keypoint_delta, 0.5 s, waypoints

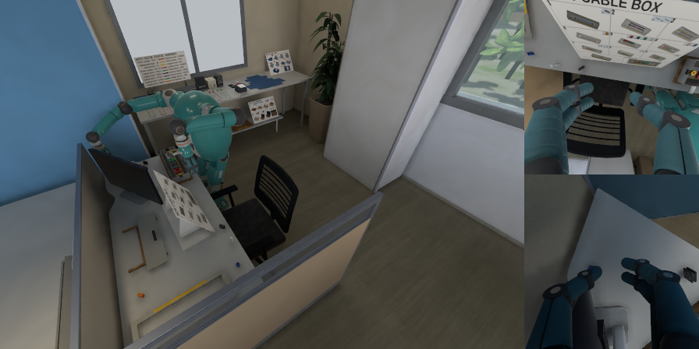R -1113 956 1218, -1 100 1, 47 0 88, 27, tips 0 -22 146, 12 22 146, -12 21 147. L -378 697 848, 0 100 -1, -63 0 78, 51, tips 0 35 146, 12 -33 147, -12 -34 146. Base. Camera 1815, -2 66 75, 100 3 0

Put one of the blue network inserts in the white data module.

R496583479522471418519497416t500500500i500500500m500500500 L500500500502500496497500503t500500500i500500500m500500500 B500500500
